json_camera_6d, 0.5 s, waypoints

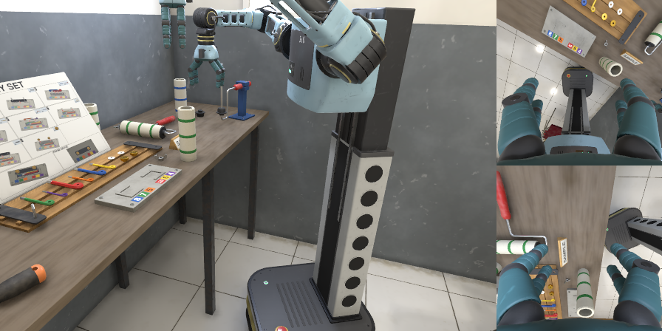R -154 -312 1270, -3 91 42, 96 15 -25, 88, tips 19 -52 131, 19 52 131, -19 52 131, -19 -52 131. L -191 -324 882, -3 91 40, -18 -40 90, 112, tips 19 66 131, 19 -66 131, -19 -66 131, -19 66 131. Base. Camera 1260, 3 -91 -40
{"right": {"position": [-0.154, -0.312, 1.270], "rotation": [0.290, -0.391, 0.873, 0.957, 0.146, -0.253], "gripper": 0.088, "thumb": [0.019, -0.052, 0.131], "index": [0.019, 0.052, 0.131], "middle": [-0.019, 0.052, 0.131], "ring": [-0.019, -0.052, 0.131]}, "left": {"position": [-0.191, -0.324, 0.882], "rotation": [-0.983, 0.049, -0.177, -0.182, -0.401, 0.898], "gripper": 0.112, "thumb": [0.019, 0.066, 0.131], "index": [0.019, -0.066, 0.131], "middle": [-0.019, -0.066, 0.131], "ring": [-0.019, 0.066, 0.131]}, "base": [0.000, 0.000, 0.000]}

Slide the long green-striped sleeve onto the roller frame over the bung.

{"right": {"position": [-0.184, -0.274, 1.136], "rotation": [0.110, 0.312, 0.944, 0.984, 0.099, -0.147], "gripper": 0.088, "thumb": [0.019, -0.052, 0.131], "index": [0.019, 0.053, 0.131], "middle": [-0.019, 0.052, 0.131], "ring": [-0.019, -0.052, 0.131]}, "left": {"position": [-0.190, -0.324, 0.882], "rotation": [-0.983, 0.047, -0.178, -0.182, -0.401, 0.898], "gripper": 0.112, "thumb": [0.019, 0.066, 0.131], "index": [0.019, -0.066, 0.131], "middle": [-0.019, -0.066, 0.131], "ring": [-0.019, 0.066, 0.131]}, "base": [0.000, 0.000, 0.000]}
